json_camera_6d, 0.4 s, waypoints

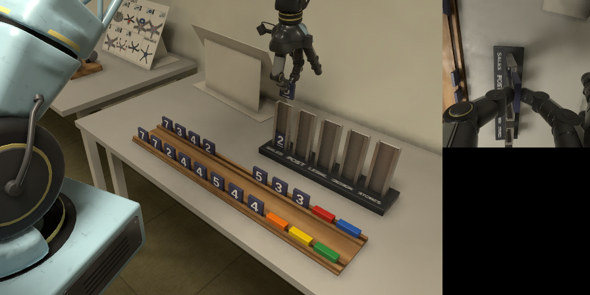R 189 -183 1045, 8 77 63, 69 -49 52, 2, tips 0 -13 175, 30 100 175, 0 12 178, -30 108 170. Camera 678, 0 -83 -56
{"arm": {"position": [0.189, -0.183, 1.045], "rotation": [-0.716, -0.394, 0.577, 0.694, -0.494, 0.523], "gripper": 0.002, "thumb": [0.000, -0.013, 0.175], "index": [0.030, 0.100, 0.175], "middle": [0.000, 0.012, 0.178], "ring": [-0.030, 0.108, 0.170]}}

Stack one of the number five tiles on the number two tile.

{"arm": {"position": [0.187, -0.170, 1.053], "rotation": [-0.716, -0.393, 0.577, 0.693, -0.505, 0.515], "gripper": 0.000, "thumb": [0.000, 0.009, 0.164], "index": [0.030, 0.100, 0.175], "middle": [0.000, -0.022, 0.157], "ring": [-0.030, 0.109, 0.170]}}
